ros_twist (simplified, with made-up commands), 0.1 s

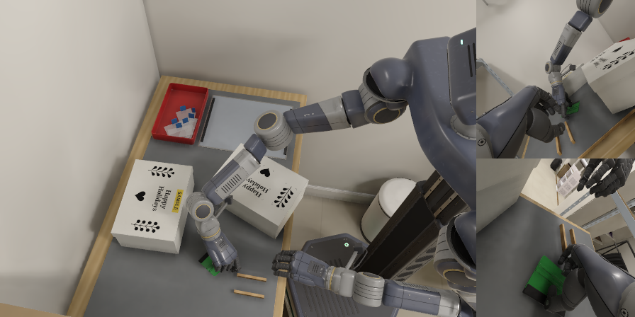R 546 -22 7, 18 5 -98, -57 82 -6, 29, tips 16 17 107, 16 77 107, 6 43 74, -10 40 66, -21 39 59. L 380 60 126, 47 -33 -82, -67 47 -57, 24, tips 15 -27 125, 21 -66 125, 4 -66 125, -13 -67 121, -27 -68 109. Base. Camera 587 380 1209, -12 -53 -84, -98 21 1

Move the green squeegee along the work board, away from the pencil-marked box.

right_twist: {linear: {x: 0.000, y: 0.000, z: 0.000}, angular: {x: 0.00, y: 0.00, z: 0.00}}
right_gripper: {position: 0.022}
right_thumb: {thumb_x: 0.000, thumb_y: 0.000, thumb_z: 0.000}
right_index: {index_x: 0.000, index_y: 0.000, index_z: 0.000}
right_middle: {middle_x: 0.000, middle_y: 0.000, middle_z: 0.000}
right_ring: {ring_x: 0.000, ring_y: 0.000, ring_z: 0.000}
right_little: {little_x: 0.000, little_y: 0.000, little_z: 0.000}
left_twist: {linear: {x: 0.000, y: 0.000, z: 0.000}, angular: {x: 0.00, y: 0.00, z: 0.00}}
left_gripper: {position: 0.024}
left_thumb: {thumb_x: 0.000, thumb_y: 0.000, thumb_z: 0.000}
left_index: {index_x: 0.000, index_y: 0.000, index_z: 0.000}
left_middle: {middle_x: 0.000, middle_y: 0.000, middle_z: 0.000}
left_ring: {ring_x: 0.000, ring_y: 0.000, ring_z: 0.000}
left_little: {little_x: 0.000, little_y: 0.000, little_z: 0.000}
cmd_vel: {linear: {x: 0.000, y: 0.000}, angular: {z: 0.00}}
